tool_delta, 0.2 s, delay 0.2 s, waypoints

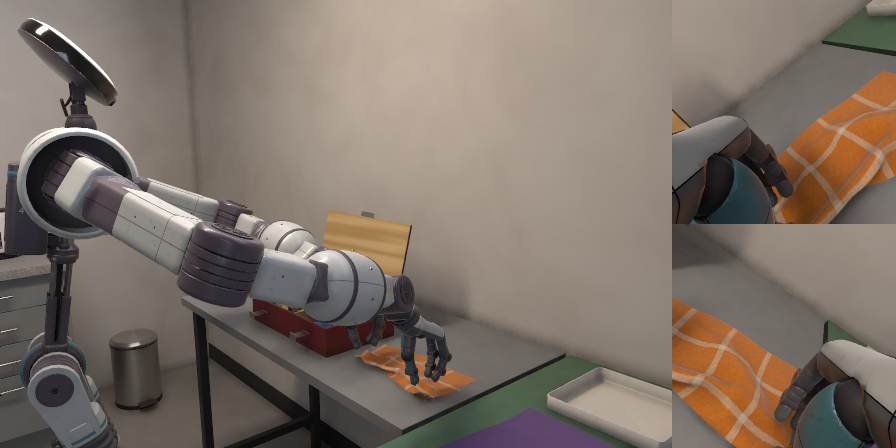R 190 596 1254, 0 100 -1, 83 1 56, 28, tips 21 34 153, 30 82 155, 6 82 154. L 64 594 1462, 0 100 1, -86 1 -51, 28, tips 21 -34 153, 30 -82 154, 6 -82 155. Base. Camera 1493, 0 18 98, 100 3 0

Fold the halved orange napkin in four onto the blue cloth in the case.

R518518485500500470510t500494500i500505500m500505500 L518499485500500530511t500505500i500496500m500496500 B500500500
